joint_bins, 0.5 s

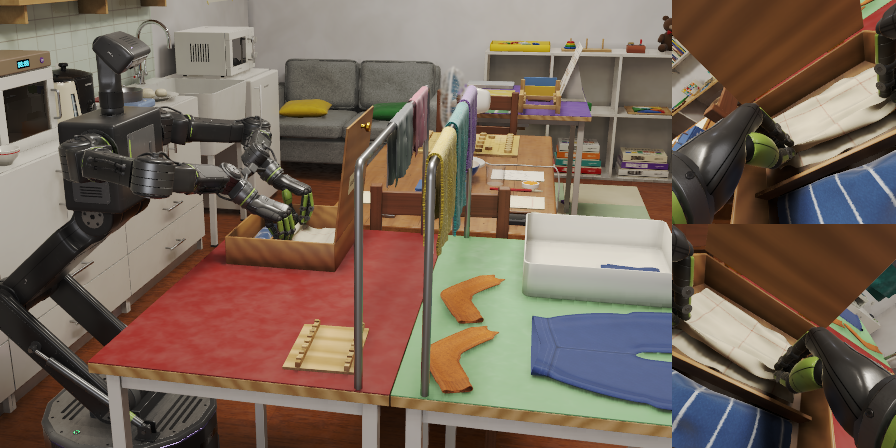R joints 94 35 -106 115 -144 68 -81, 518 -66 831, 19 13 -97, 98 0 19, 0, tips 15 37 125, 21 50 125, 5 49 125, -12 46 122, -28 49 109. L joints 79 43 -89 118 32 -73 86, 519 105 832, 20 -12 -97, -98 -1 -20, 0, tips 15 -35 126, 21 -48 125, 3 -48 126, -12 -47 122, -27 -49 109. Torso joints 299. Base. Camera 1121 -2053 1527, -22 93 -30, 97 23 -1

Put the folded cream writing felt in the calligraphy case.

128 128 128 129 129 129 128 0 127 121 131 129 135 131 128 132 129 128 133 128 127 132 128 128 128 128 129 129 128 128 0 128 134 130 128 122 130 128 124 129 128 125 128 127 125 128 128 128 128 128
